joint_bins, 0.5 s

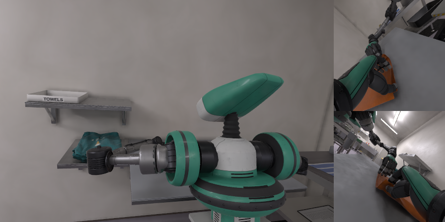R joints 52 64 -56 115 143 -45 -83, 414 -52 853, -1 66 -75, 1 75 66, 0, tips 14 44 123, 17 60 127, 4 57 126, -12 50 122, -27 51 110. L joints 71 70 -68 127 115 -48 -52, 384 78 846, 1 -30 -95, 1 95 -30, 49, tips 15 -15 124, 21 -79 125, 4 -79 126, -13 -80 122, -27 -82 109. Torso joints 162. Base. Camera -509 410 1354, 95 -24 -19, -22 -97 9

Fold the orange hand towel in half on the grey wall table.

126 131 131 128 131 125 126 1 128 128 128 128 128 128 128 128 128 128 128 128 128 128 128 128 128 128 128 128 128 128 136 128 128 128 128 128 128 128 128 128 128 128 128 128 128 128 128 128 128 128
